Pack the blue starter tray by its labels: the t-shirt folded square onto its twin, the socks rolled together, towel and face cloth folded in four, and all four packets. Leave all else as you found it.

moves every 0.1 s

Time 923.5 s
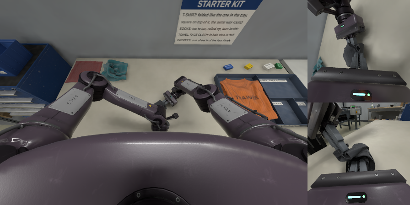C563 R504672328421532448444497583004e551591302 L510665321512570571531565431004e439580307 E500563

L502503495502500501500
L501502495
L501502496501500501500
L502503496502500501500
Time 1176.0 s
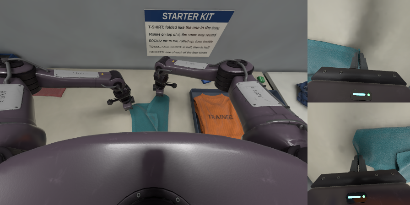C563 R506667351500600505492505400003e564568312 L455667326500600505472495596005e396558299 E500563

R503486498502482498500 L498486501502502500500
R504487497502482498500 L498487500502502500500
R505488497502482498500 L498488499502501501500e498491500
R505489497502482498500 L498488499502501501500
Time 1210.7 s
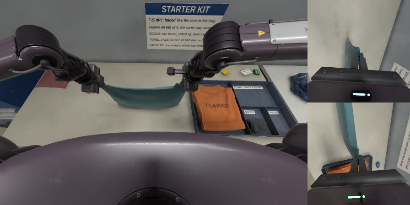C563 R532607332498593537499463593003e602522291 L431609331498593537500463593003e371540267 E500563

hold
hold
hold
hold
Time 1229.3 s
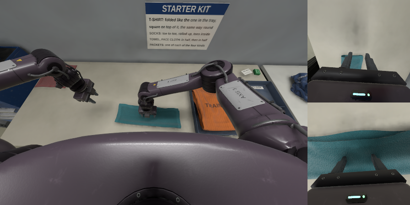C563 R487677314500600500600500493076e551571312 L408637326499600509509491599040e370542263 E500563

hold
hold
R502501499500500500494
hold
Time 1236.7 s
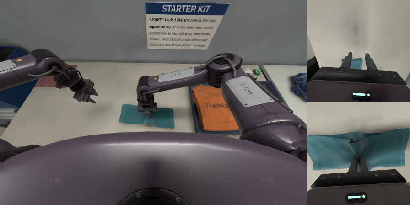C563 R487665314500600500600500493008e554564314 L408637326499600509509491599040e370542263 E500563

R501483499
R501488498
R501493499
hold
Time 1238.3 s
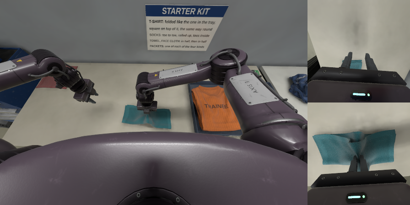C563 R487660314500600500600500493008e555563314 L408637326499600509509491599040e370544262 E500563

R501475499e499477500 L501474498e501477501
R501474499e500477500 L502473499e501477501
R501477499e500479500 L502476499e501479502
R501480499e499480500 L501480499e501480502
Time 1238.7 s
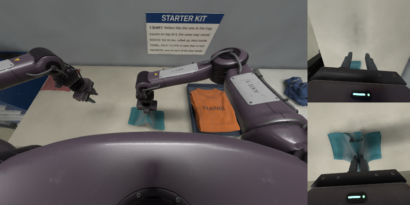C563 R487659314500600500600500493008e555562314 L408635326499600509509491599040e369544262 E500563

R501484499e498483500 L500484499e501481503
R501491499e498488499 L500491499e501485504
L501497499
hold
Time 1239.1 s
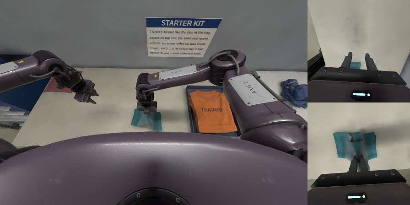C563 R487661314500600500600500493008e555562314 L408638326499600509509491599040e370543263 E500563

hold
hold
hold
R501491499
R501483499501500500500
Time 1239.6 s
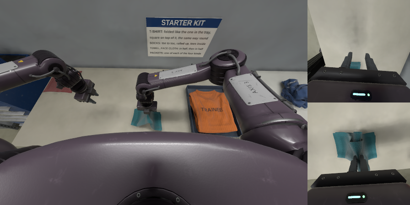C563 R487660314500600500600500493008e555562314 L408638326499600509509491599040e370543262 E500563

R502475499e502483503
R503470499e502474503
R503467500e500469503
R503468501e499464501 Le501500503
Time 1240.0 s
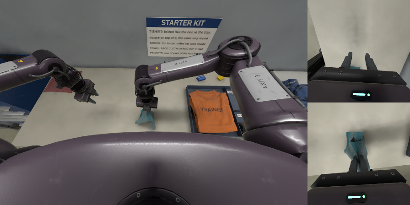C563 R487649314500600501600500493008e556551315 L408638326499600509509491599040e370544262 E500563

R504470501e499461499
R505468503e504465498
R509470505500499500500e508473496
R513470509500498500500e510469494
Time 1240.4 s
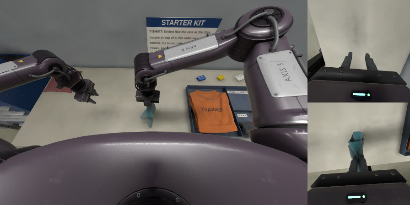C563 R490634316500600501600500493008e558536314 L408638326499600509509491599040e370543262 E500563

R516472510e513473493
R518474512500498500500e516480493
R519480513
R520484514500498500500
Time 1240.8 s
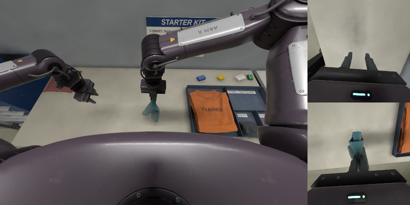C563 R496624321500600501600500496008e565526311 L408637326499600509509491599040e370543262 E500563

R521487515
R523488516500498500500
R525490518
R526492518500499500500
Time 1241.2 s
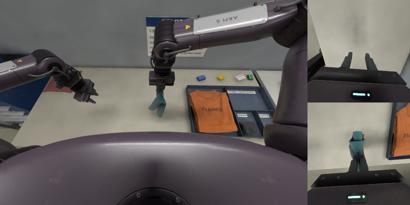C563 R506618329500600500600500498008e574524308 L408637326499600509509491599040e370543262 E500563

R522495516
R517497511500499499500
R509499505
R503499501
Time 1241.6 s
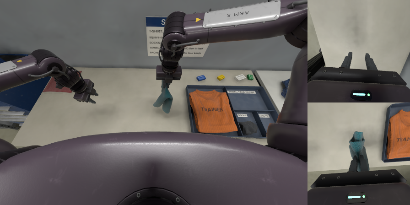C563 R513617335500600500600500499008e577523307 L408637326499600509509491599040e369543262 E500563

hold
R501499498
hold
hold
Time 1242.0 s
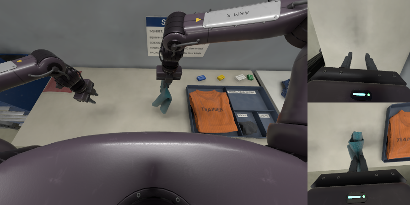C563 R513617335500600500600500499008e578523307 L408637326499600509509491599040e369543262 E500563

hold
hold
hold
hold
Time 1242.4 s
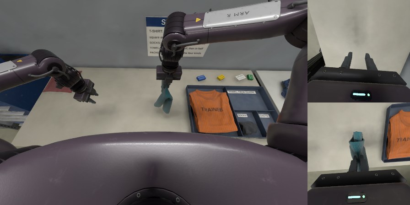C563 R513617335500600500600500499008e577523307 L408637326499600509509491599040e369543262 E500563

hold
hold
R502499499
B500498500
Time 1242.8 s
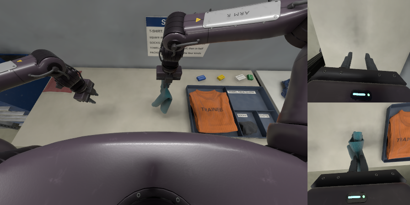C563 R513617335500600500600500499008e577523307 L408637326499600509509491599040e369543262 E500563

B499493500
B499486500
B499478500
R505499498 B500471500
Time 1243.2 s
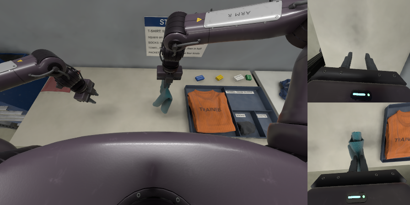C563 R514617335501600500600499499008e580523306 L409637326500600509509491599040e371543262 E500563

R504499498500499501500 B499464500
R503499499 B499458500
B499453500
B499449500
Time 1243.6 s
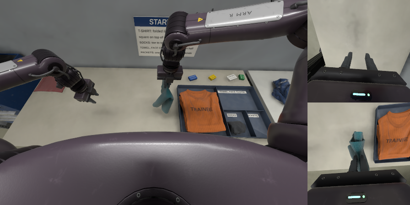C563 R514617335500600500600500499008e579523306 L409637326499600509509491599040e370543262 E500563

B499444500
B499440500
B498437501
B498434500
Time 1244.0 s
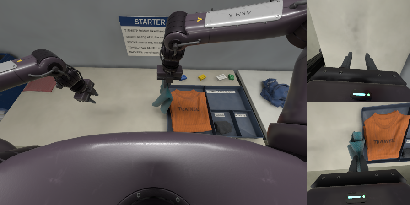C563 R514617335500600500600500499008e579523306 L408637326499600509509491599040e370543262 E500563

B498432500
B499431500
B498431500
R500500499 B498432500
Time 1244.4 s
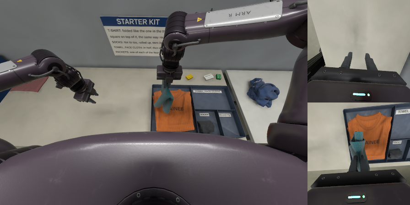C563 R513617335500600500600500499008e578523307 L408637326499600509509491599040e369543262 E500563

B498433501
B499435501
B499437500
B499441500
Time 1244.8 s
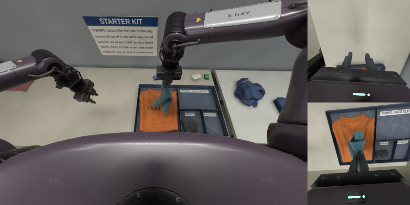C563 R513617335500600500600500499008e581523307 L408637326499600509509491599040e372543262 E500563

B498445500
B498450500
B499455500
B500461500
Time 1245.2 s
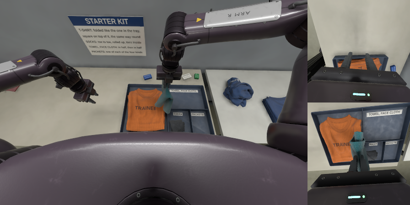C563 R513617335500600500600500499008e577523307 L407637326499600509509491599040e368543262 E500563

B499468500
B499474500
B500481500
B500488500
